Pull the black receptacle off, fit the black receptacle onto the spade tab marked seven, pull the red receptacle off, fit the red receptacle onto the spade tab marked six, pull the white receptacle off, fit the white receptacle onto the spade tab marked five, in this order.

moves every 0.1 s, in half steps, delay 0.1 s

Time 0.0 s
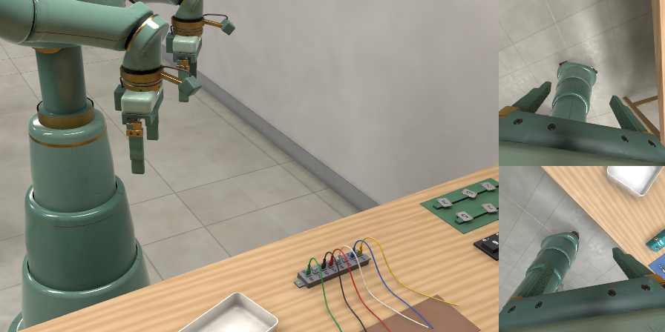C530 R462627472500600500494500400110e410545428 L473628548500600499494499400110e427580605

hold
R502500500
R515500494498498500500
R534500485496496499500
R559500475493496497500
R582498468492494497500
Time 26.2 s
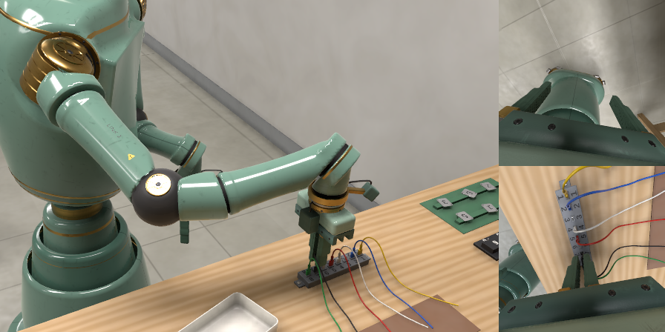C530 R541673460499600501552501415024e471629443 L473723548500600499494499400110e428678606

R505446503506500489500
R515456508511500480500
R533476519516500473500
R549492531520500471500
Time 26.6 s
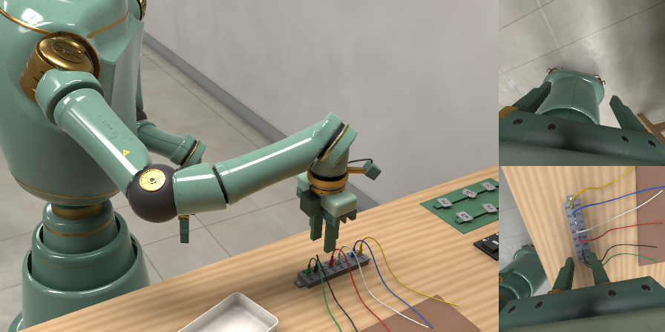C530 R543663462509599506552500415030e471626441 L473723548500600499494499400110e428678605

R547504530518500471500
R533512521516500473500
R514518510510500482500e482532503
R500518502
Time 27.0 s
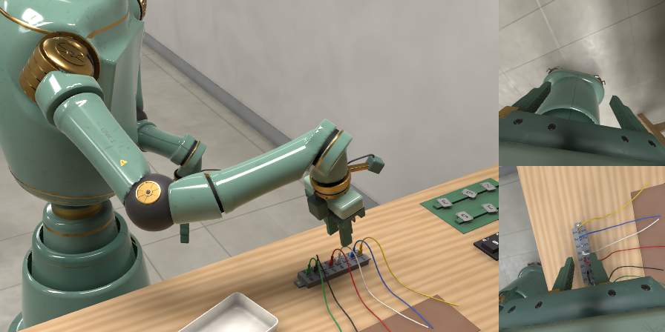C530 R552664467527595518552501415030e469631442 L473723548500600499494499400110e428678606

R492512497
R487508492498500502500
R489514492494500511500
R493524497489500520500
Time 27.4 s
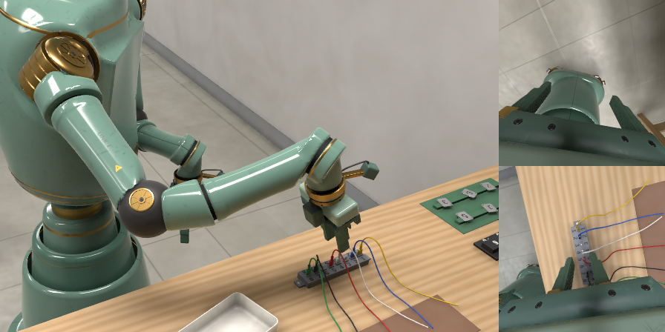C530 R550667466527595518552501415030e466634441 L473723548500600499494499400110e428678606

R496532501484500527500
R496534499482500529500
R495534497482500529500
R495532497483500525500
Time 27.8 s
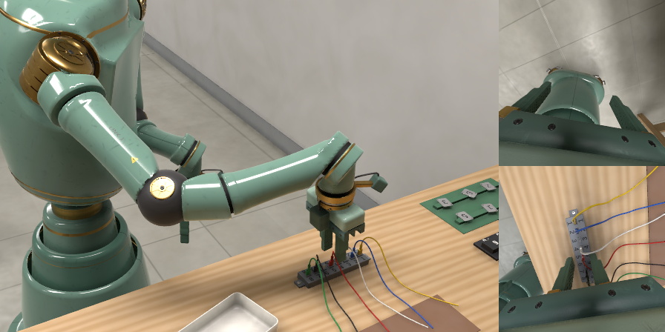C530 R549673465509599507552501415030e473632446 L473723548500600499494499400110e428678606

R496524499488500516500
R498514500
R500506500
hold
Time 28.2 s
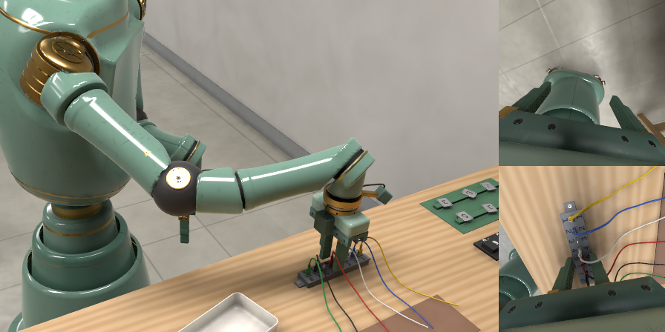C530 R549678465499600500552501415030e478631452 L473723548500600499494499400110e428678606

hold
hold
R498500500500500500470
hold
hold
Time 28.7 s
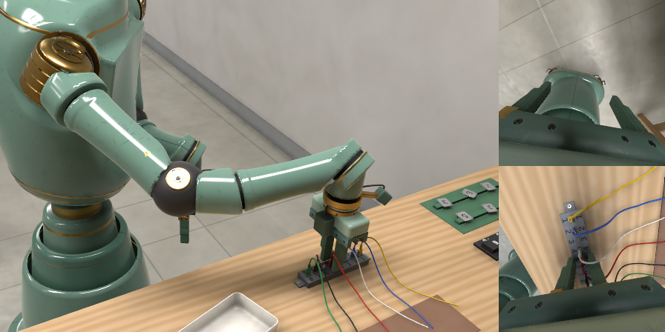C530 R549678465499600500552501415009e478631452 L473723548500600499494499400110e428678606

hold
hold
hold
R498494500503500495500
R496490501
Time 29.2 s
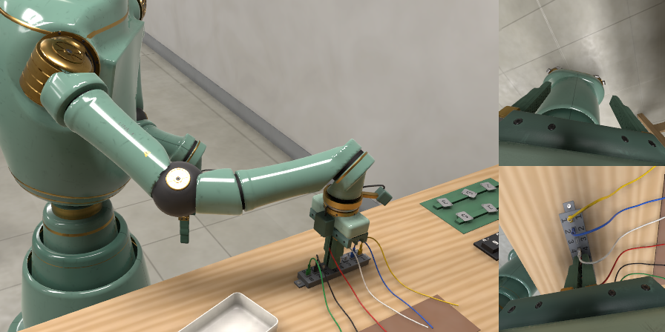C530 R549678465500600500552500415004e478631452 L473723548500600499494499400110e428678606

R498486502499500504500
R501484504494500511500
R498484502500500500500
R496484501508500487500
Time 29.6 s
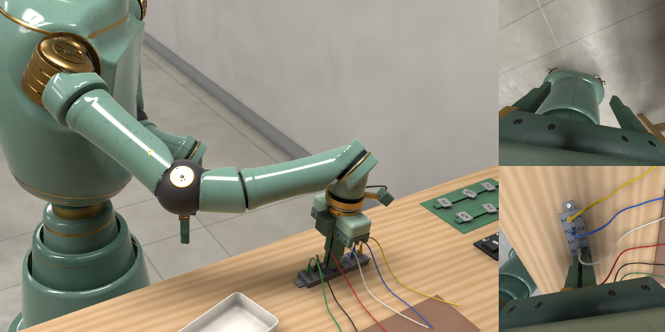C530 R549678465496600499552501415004e479630453 L473723548500600499494499400110e428678606

R498484502501500496500
R500484502492500511500
R498484502499500504500
R496482501508500487500
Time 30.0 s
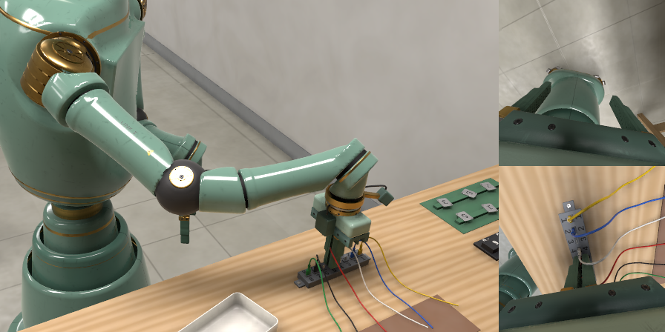C530 R549678465496600498552501415004e479630453 L473723548500600499494499400110e428678606

R498482502503500495500
R501482504492500511500
R498482502496500503500
R496482501508500485500
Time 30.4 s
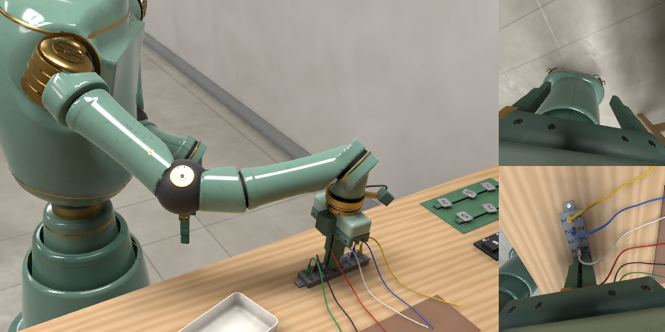C530 R549678465496600498552501415004e479630453 L473723548500600499494499400110e428678605

R498482502503500495500
R501482504492500513500
R498482502497500505500
R496482501508500485500
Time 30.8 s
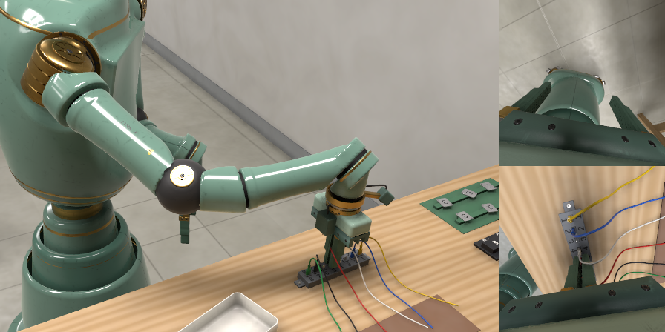C530 R549678465495600498552501415004e479630453 L473723548500600499494499400110e428678605

R498482502503500493500
R501482504492500513500
R498482502499500504500
R496480501510498484500
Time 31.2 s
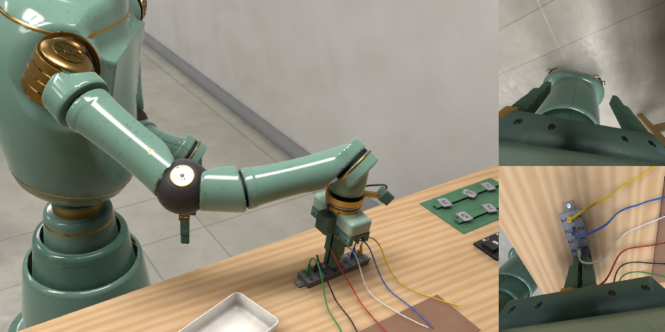C530 R549678465495600498552501415004e479630453 L473723548500600499494499400110e428678606

R496480501508498487500
R498480502497500505500
hold
hold
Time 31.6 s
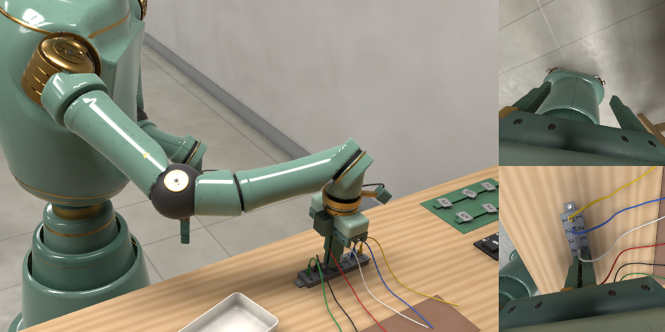C530 R549678465499600501552501415004e477631451 L473723548500600499494499400110e428678606

R498480502
R498480502500500500500
hold
hold
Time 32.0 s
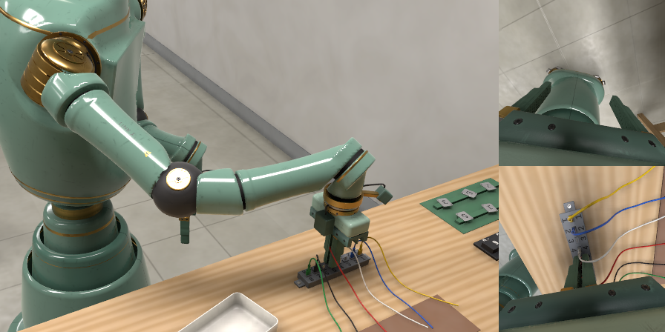C530 R549678465499600500552501415004e478630451 L473723548500600499494499400110e428678605

R501482504497500507500
R501482504493500509500
R498484502501500496500
R496484501511500480500
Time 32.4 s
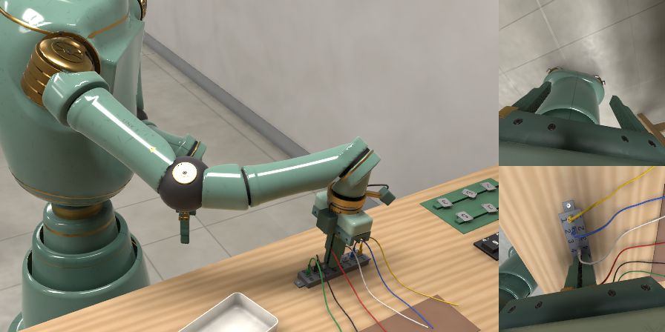C530 R549678465495600498552501415004e480629454 L473723548500600499494499400110e428678605

R498484502505500493500
R501484504492500515500
R501486504492500513500
R498494500501500496500
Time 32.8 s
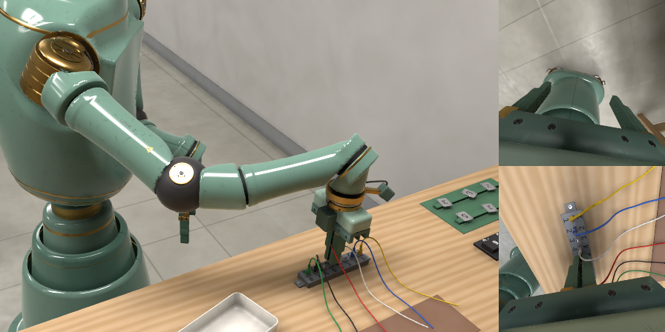C530 R549675466496600499552501415004e479629453 L473723549500600499494499400110e428678606

hold
hold
R500498502
hold
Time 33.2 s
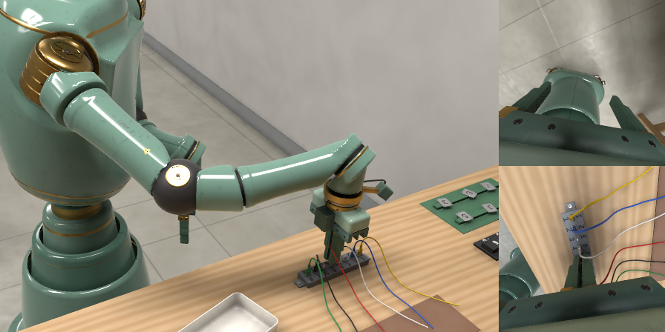C530 R549675465499600501552501415004e478629451 L473723548500600499494499400110e428678606

hold
R498496498
R498494500
R493492497
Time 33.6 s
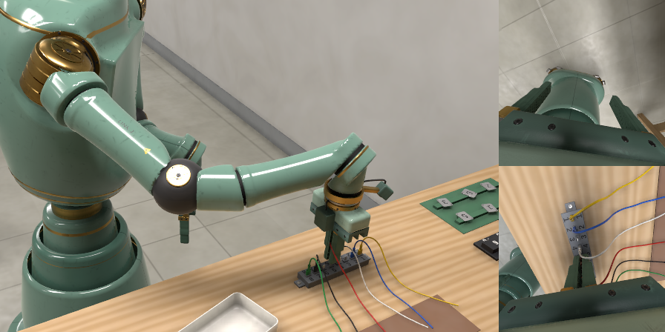C530 R549675465499600500552501415004e478629451 L473723548500600499494499400110e428678606

R487494492
R482498488
R482500490
R487500494
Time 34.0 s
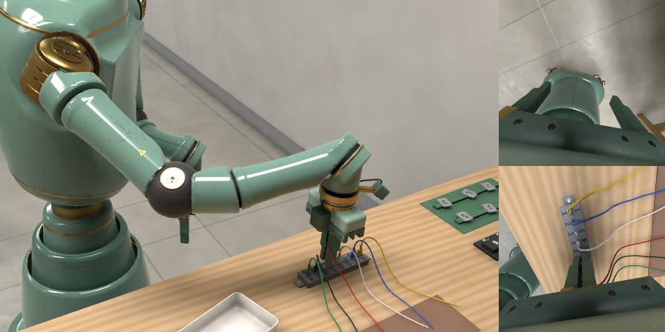C530 R546675463499600500552501415004e476629449 L473723548500600499494499400110e428678606

R493500497
hold
R498500500
hold
hold
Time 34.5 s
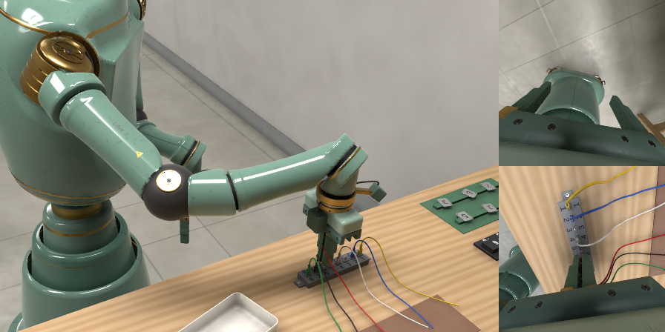C530 R545675463499600500552501415004e475630447 L473723548500600499494499400110e428678606

hold
R500504500
R500508500
R500508500
R500506500
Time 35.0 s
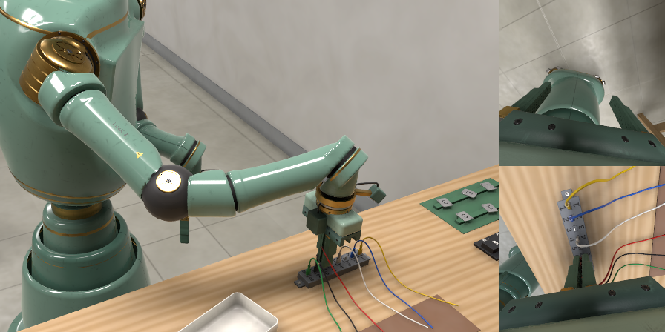C530 R545676463499600501552501415004e475630447 L473723548500600499494499400110e428678606

R498508500
R498512500
R498514500
R498516500
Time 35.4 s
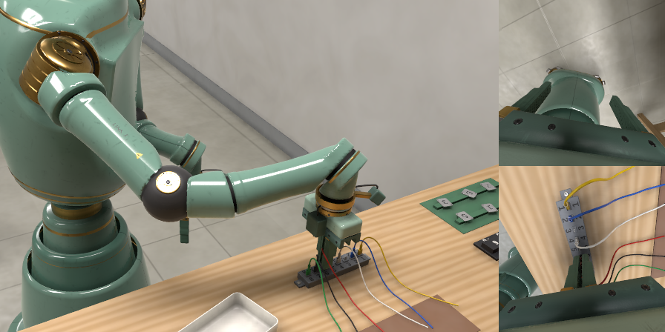C530 R545677463499600500552501415004e475631448 L473723548500600499494499400110e428678606

R498518500
hold
R498514500
R498512500
R498508500
R498502500
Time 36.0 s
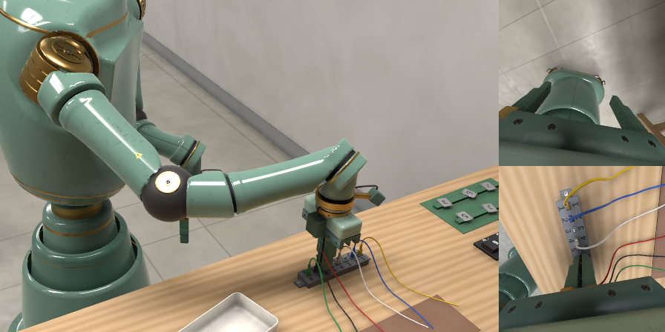C530 R545677463499600500552501415004e475631448 L473723549500600499494499400110e428678606

hold
hold
hold
R498502500500500500510
R498502500500500500506
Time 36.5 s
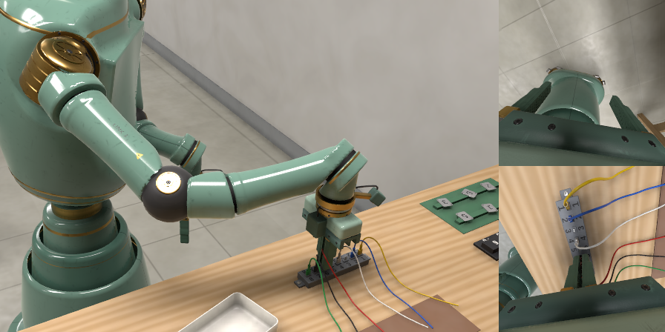C530 R545677463499600500552501415004e475631448 L473723549500600499494499400110e428678606

hold
hold
R500490502
R500478502
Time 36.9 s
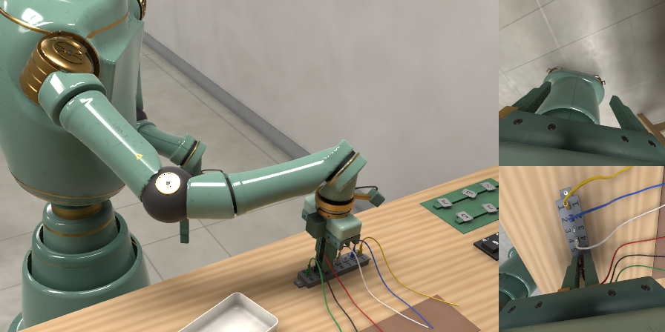C530 R545678463499600500552501415010e475631448 L473723548500600499494499400110e428678605

R500470502
R500470500
R500478500
hold
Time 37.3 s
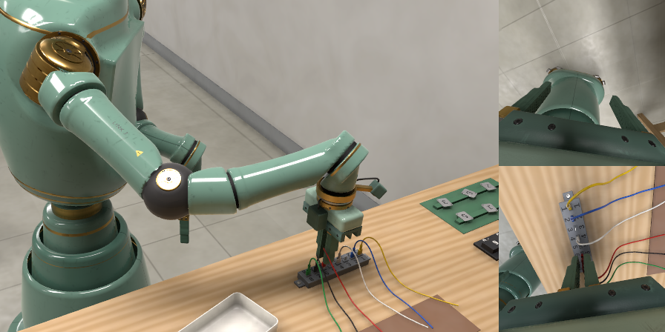C530 R545673463499600500552501415010e475629447 L473723548500600499494499400110e428678605

hold
hold
R498498500500500500497
hold
hold
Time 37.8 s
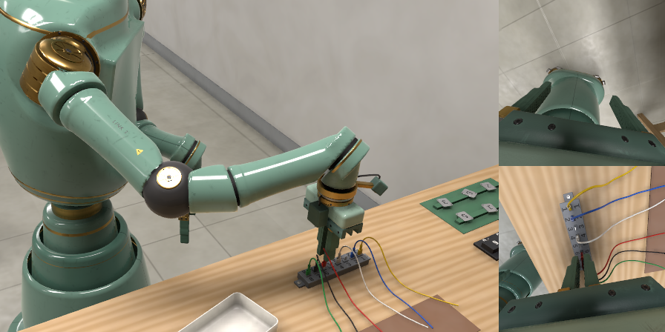C530 R545671463499600500552501415003e475628447 L473723548500600499494499400110e428678605

hold
hold
hold
hold
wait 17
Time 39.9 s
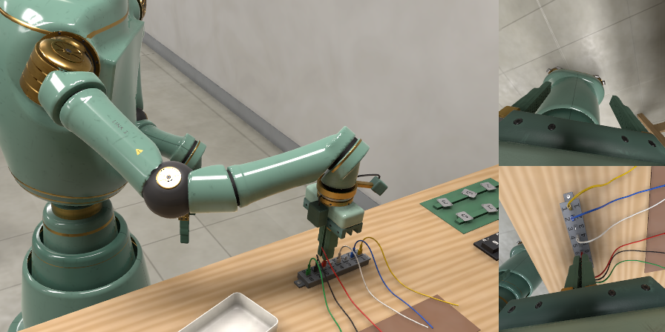C530 R545671463499600500552501415003e475628447 L473723548500600499494499400110e428678605

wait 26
R500502500
R500508500
R498512500
R498516500
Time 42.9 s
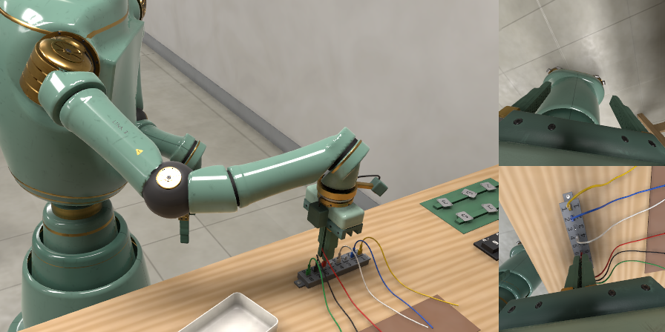C530 R545672463499600500552501415003e475628447 L473723548500600499494499400110e428678605

R498520500500500500497
R498526500
R498530500500500502506
R496532501
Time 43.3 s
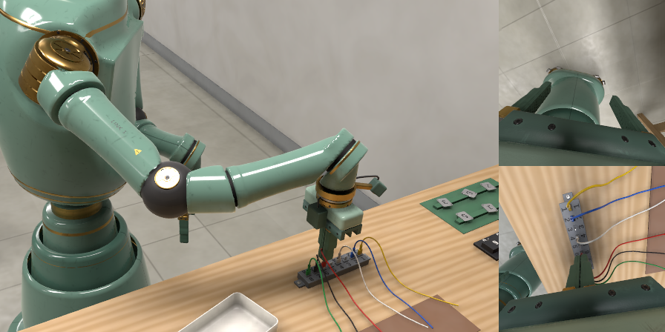C530 R545672463500600500552500415000e475629447 L473723549500600499494499400110e428678606

hold
R498526500
R498526500
hold
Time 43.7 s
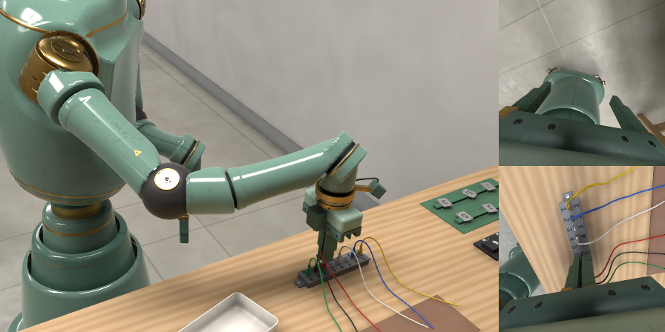C530 R545673463500600500552500415003e475629447 L473723549500600499494499400110e428678606

hold
hold
R498510500
R498496500500500502527
R498492502
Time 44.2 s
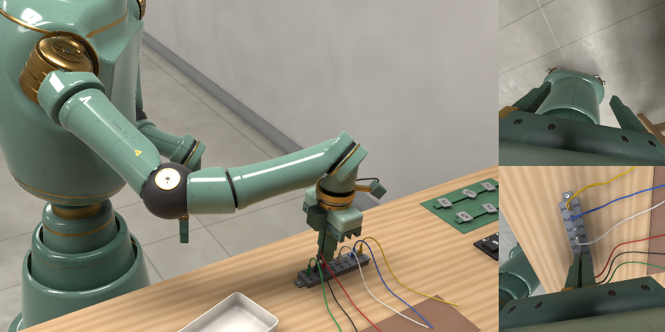C530 R545673463500600500552501415003e475629447 L473723549500600499494499400110e428678606

hold
hold
R502500500
R511506506
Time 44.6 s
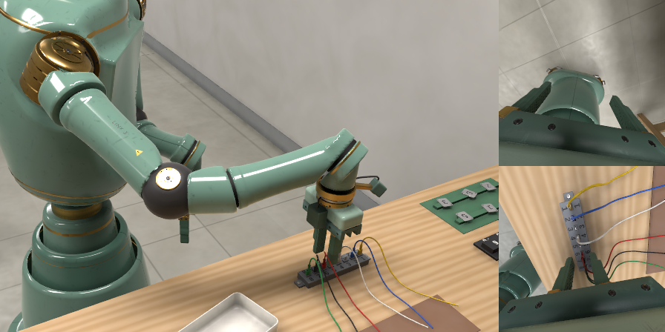C530 R545673463499600500552501415030e475629447 L473723548500600499494499400110e428678605

R522510515
R531516522
R533520521
R524520515
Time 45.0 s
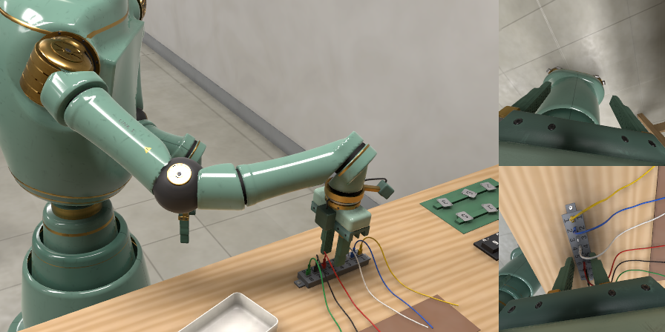C530 R550675466499600501552501415030e479629451 L473723548500600499494499400110e428678605

R513514508
R505508503
R502504502
hold
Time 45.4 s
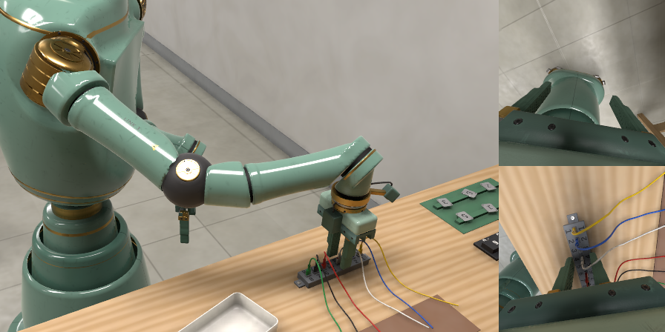C530 R553678467499600501552501415030e481629456 L473723548500600499494499400110e428678605

hold
R498500500500500500470
hold
hold
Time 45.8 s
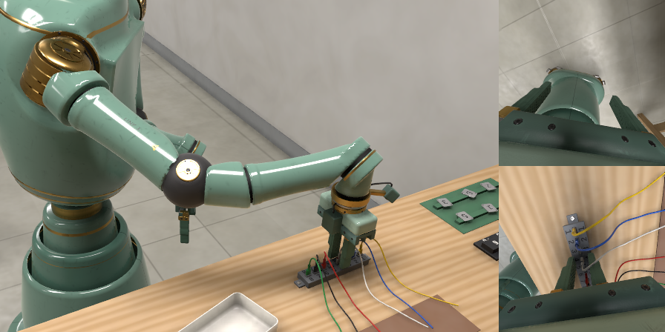C530 R553678467499600500552501415009e481629456 L473723548500600499494499400110e428678605

hold
hold
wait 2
R498494500503498495500
R498490500
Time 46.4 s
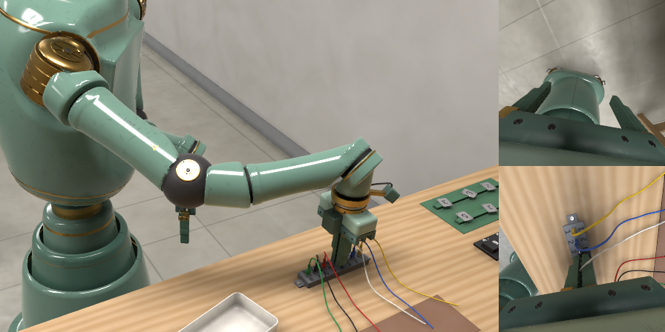C530 R553678467499600500552501415004e481629456 L473723548500600499494499400110e428678605

R500488502499500504500
R501484504494500511500
R500484502498500500500
R498484500506500487500
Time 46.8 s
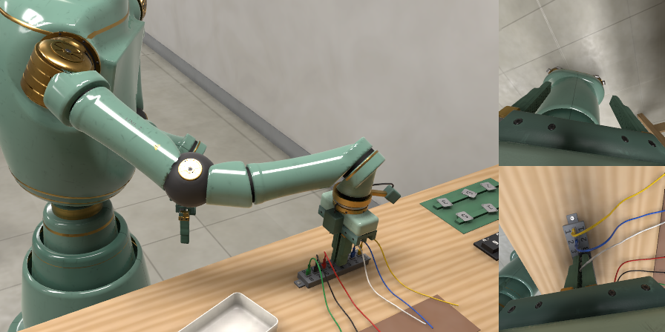C530 R553678467496600500552501415004e483628457 L473723548500600499494499400110e428678605

R498484502503500495500
R500484502494500511500
R498484502498500502500 L498500502
R498484500506500487500
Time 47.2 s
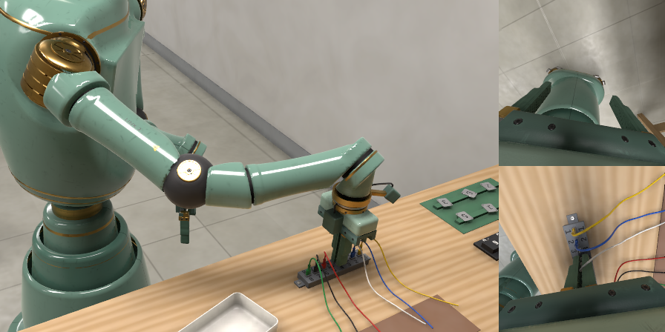C530 R553678467497600500552502415004e483628457 L473723548500600499494499400110e428678605

R498484502503500495500
R500484502494500511500
R500484502496500503500
R498484500506500485500
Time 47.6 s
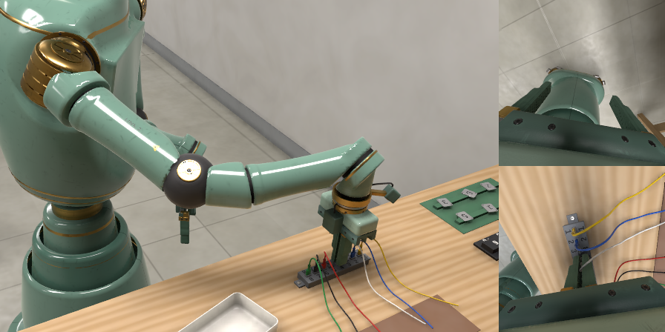C530 R553678467497600500552502415004e482628457 L473723548500600499494499400110e428678606

R498484502503500493500
R500484502494500513500
R498484502497500505500
R498484500506500485500
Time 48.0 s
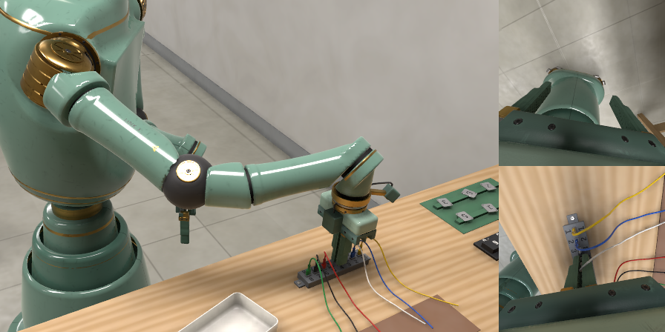C530 R553678467497600500553502415004e483628457 L473723548500600499494499400110e428678606

R498484502503500493500
R500484502494500513500
R500484502497500505500
R496484501508500485500
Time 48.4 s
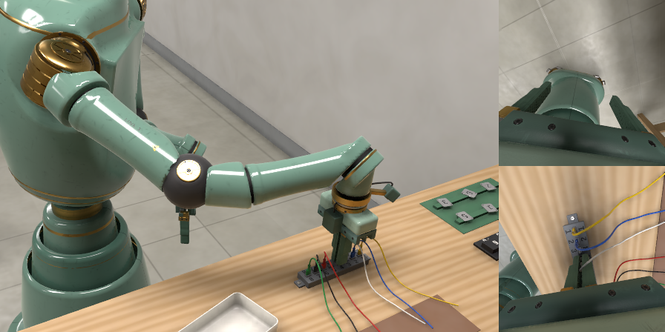C530 R553678467497600500553501415004e483628457 L473723548500600499494499400110e428678606

R498484502503500493500
R500484502492500513500
R500484502497500505500
R498484500508500485500
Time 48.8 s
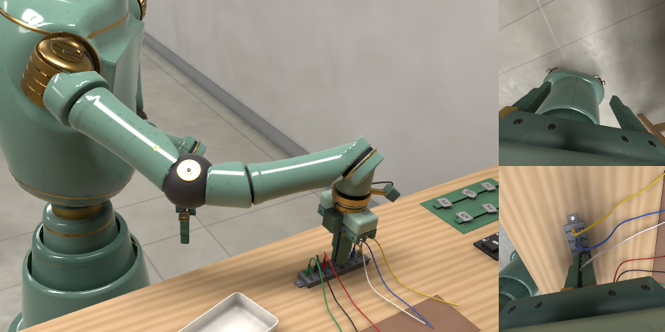C530 R553678467496600499553501415004e483628457 L473723548500600499494499400110e428678606

R498484502503500493500
R500484502492500515500
R501484504492500511500
R498486502501500494500
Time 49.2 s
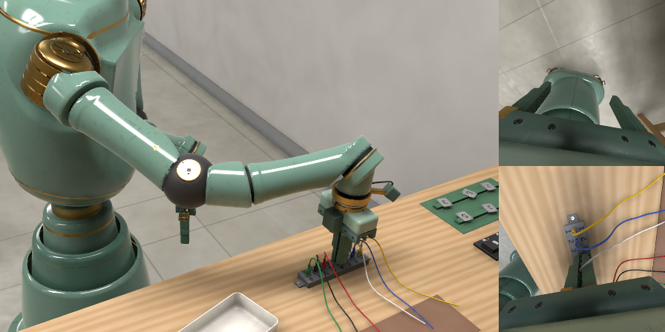C530 R553677467496600499553502415004e483628457 L473723548500600499494499400110e428678605

R495498497505500491500
R497502496
hold
hold
